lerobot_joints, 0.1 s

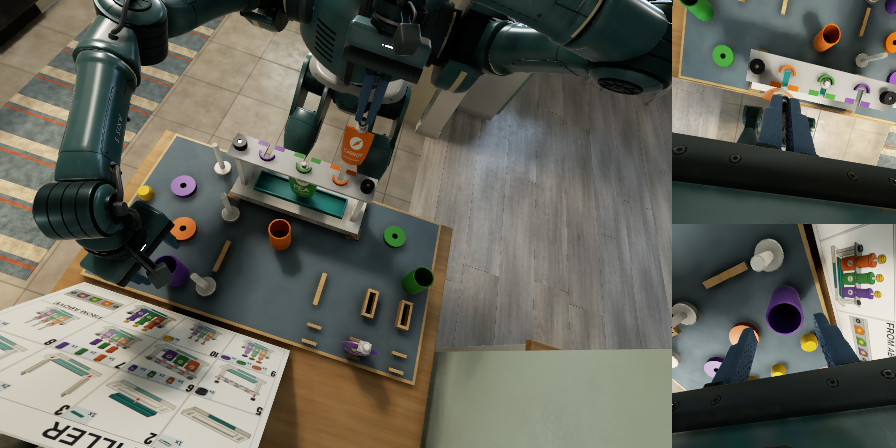R joints 101 17 -107 43 -72 90 -56, 626 -200 872, -2 0 -100, 98 -18 -2, 62. L joints 131 29 -86 119 113 -93 -88, 333 61 1046, 36 0 -93, 0 -100 0, 6. Torso joints 252. Base. Camera 702 63 1416, -41 2 -91, -28 95 14
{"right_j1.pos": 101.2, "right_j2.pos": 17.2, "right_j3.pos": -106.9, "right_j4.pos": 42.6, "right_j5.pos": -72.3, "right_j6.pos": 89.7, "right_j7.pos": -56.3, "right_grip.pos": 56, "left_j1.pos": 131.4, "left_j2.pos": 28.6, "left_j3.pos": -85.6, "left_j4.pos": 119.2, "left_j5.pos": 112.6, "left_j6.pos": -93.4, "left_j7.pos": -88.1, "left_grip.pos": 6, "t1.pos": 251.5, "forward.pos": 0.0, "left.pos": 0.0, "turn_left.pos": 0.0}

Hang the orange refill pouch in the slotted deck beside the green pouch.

{"right_j1.pos": 101.3, "right_j2.pos": 17.2, "right_j3.pos": -106.9, "right_j4.pos": 42.6, "right_j5.pos": -72.3, "right_j6.pos": 89.8, "right_j7.pos": -56.3, "right_grip.pos": 56, "left_j1.pos": 128.3, "left_j2.pos": 27.6, "left_j3.pos": -88.6, "left_j4.pos": 127.2, "left_j5.pos": 108.5, "left_j6.pos": -88.2, "left_j7.pos": -80.6, "left_grip.pos": 0, "t1.pos": 250.8, "forward.pos": 0.0, "left.pos": -0.1, "turn_left.pos": 0.0}
